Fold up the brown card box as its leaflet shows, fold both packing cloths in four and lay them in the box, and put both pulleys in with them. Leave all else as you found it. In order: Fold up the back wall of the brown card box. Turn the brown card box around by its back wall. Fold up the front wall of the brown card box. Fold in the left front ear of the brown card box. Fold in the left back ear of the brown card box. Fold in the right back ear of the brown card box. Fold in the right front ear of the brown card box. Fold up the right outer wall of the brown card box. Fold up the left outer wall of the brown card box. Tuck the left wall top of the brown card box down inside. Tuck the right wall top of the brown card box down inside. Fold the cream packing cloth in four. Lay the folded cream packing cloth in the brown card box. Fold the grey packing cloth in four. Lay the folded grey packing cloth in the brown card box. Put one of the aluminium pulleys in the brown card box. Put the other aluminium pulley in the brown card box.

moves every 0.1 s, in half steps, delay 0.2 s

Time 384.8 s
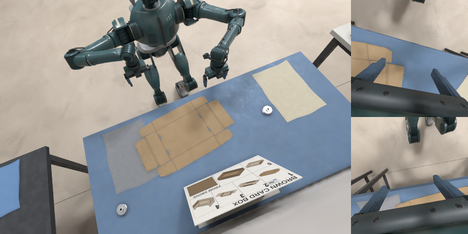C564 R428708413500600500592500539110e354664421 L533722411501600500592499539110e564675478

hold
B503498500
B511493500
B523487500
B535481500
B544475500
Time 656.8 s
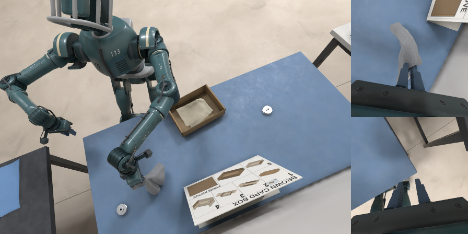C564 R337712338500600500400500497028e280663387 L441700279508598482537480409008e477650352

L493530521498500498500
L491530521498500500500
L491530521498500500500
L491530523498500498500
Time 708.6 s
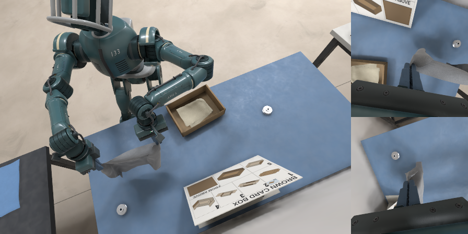C564 R405676287508598479463522590002e363642361 L464676310509597478407500463003e510642373

hold
hold
hold
hold
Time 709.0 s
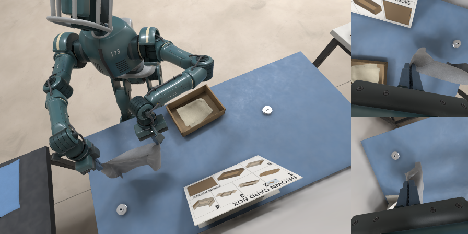C564 R405676287508598479463522590002e363642361 L464676310509597478407500463003e510642373

hold
hold
hold
hold
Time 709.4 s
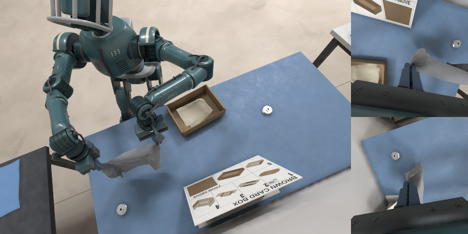C564 R405676287508598479463522590002e363642361 L464676310509597478407500463003e510642373

hold
hold
hold
hold
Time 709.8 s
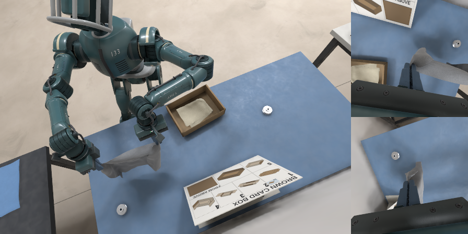C564 R405676287508598479463522590002e363642361 L464676310509597478407500463003e510642373

hold
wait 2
L500500500503496504500
L500500500503492508500
L500500500501488510500
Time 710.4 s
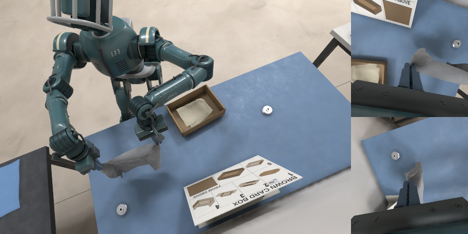C564 R405676287508598479463522590002e363642361 L464676310508597479407500462003e510642373

R500502500 L500502500502484514500
L500502500502480518500
L500502500503478522500
R500502500 L500500500503476522500
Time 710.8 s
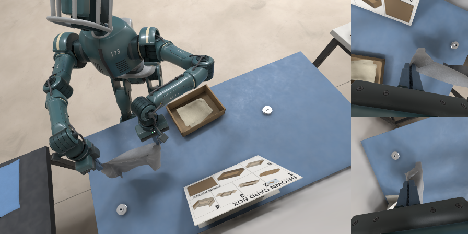C564 R405676287508598479463522590002e363642360 L464676310500598481413491452003e512644374

L500500500503476522500e514504514
L500502500503476524500
R500502498 L502502500503476524500
L502502500505476522500
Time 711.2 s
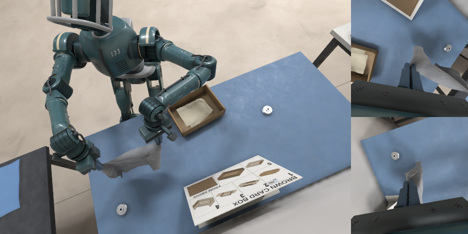C564 R405677287508598479463522590002e363642360 L463677310489598482423480439003e515645377

R500502500 L500500500505476522500
L500500500503476524500
L500502500503476522500
R500502500 L500502500503476522500
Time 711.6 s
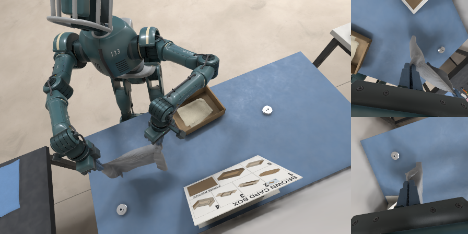C564 R405677287508598479463522590002e363643360 L464677310476595482439471426003e518648380

L500502500503476522500
L500502500503476524500
R500500500 L500502500503476524500
R500502500 L500500500503476522500
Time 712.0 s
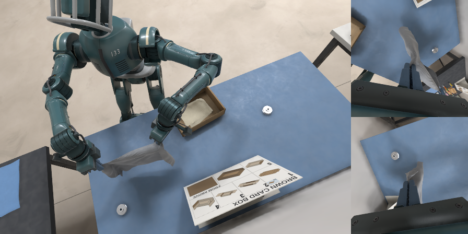C564 R405677287508598479463522590002e362643360 L464677310465591478459464416003e521651383

L500502500503476522500
R500502500 L502502500503476522500
L502500500503476524500
R500502500 L500500500503476524500
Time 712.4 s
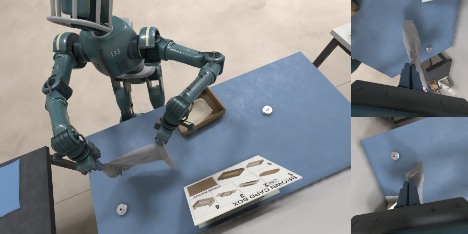C564 R405678287508598479463522590002e362643360 L463678310454585473481461410003e524654388

L500502500503478522500
L500502500505478522500
R500502498 L502502500505476522500
L500502500503476522500
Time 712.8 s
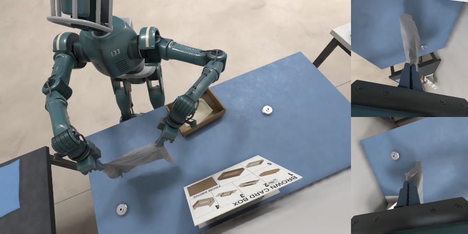C564 R405678287508598479463522590002e362643360 L464678310445576466505462408003e527656393

R500502500 L500502502503476522500
L502500500503478520500
L500500500502482518500
L500500500502488514500
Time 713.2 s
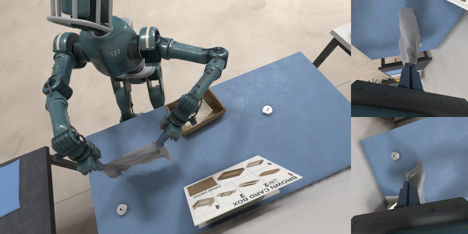C564 R405678287508598479463522590002e362643360 L464678311441569458524466409003e530658399

R500502500 L500502500501492508500
L500502500501494504500
hold
hold
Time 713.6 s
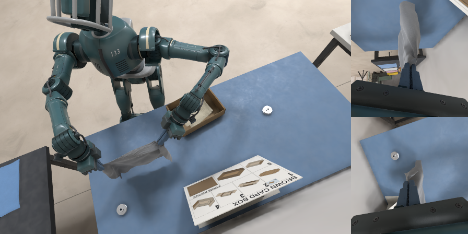C564 R405679287508598479463522590002e362644360 L463679310439564454535470412003e530659401

hold
hold
hold
hold
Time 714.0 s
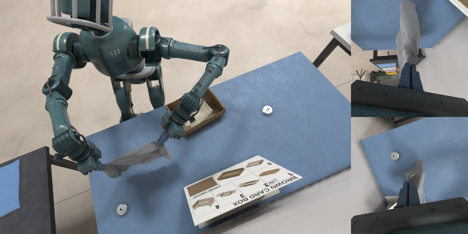C564 R405679287508598479463522590002e362644360 L463679310439564453536470412003e531659401

hold
hold
hold
hold
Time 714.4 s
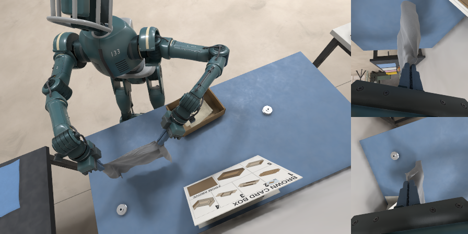C564 R405679287508598479463522590002e362644360 L463679310439564453536470412003e531659401

hold
hold
hold
hold
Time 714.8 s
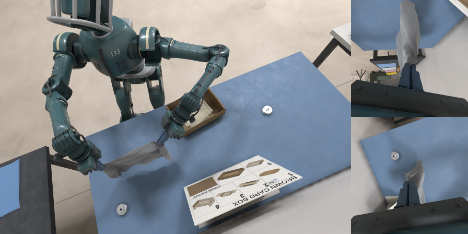C564 R405679287508598479463522590002e362644360 L463679310439564453536470412003e530659401

hold
hold
hold
hold
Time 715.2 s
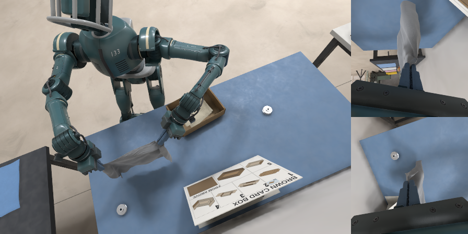C564 R405679287508598479463522590002e362644360 L463679310439564453536470412003e530659401

hold
hold
hold
hold
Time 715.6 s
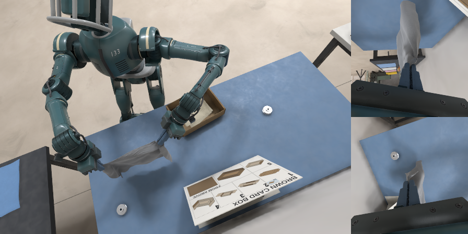C564 R405679287508598479463522590002e362644360 L463679310439564453536470412003e530659401

R501500494496500499500 L503500495
R504502487494500497500 L506502487
R506504481489500495500 L507502481
R509504477487500496500 L509504479e494494487
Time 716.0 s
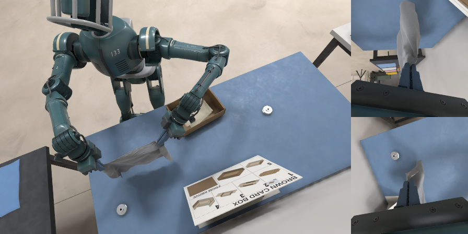C564 R405678286509597478463524590002e361644359 L464679310439564453536470412003e530659401

R509504477487500494500 L509504477e494492487
R509502477487500494500 L511502476
R509504475485500494500 L511504476
R509502477485500496500 L509504479
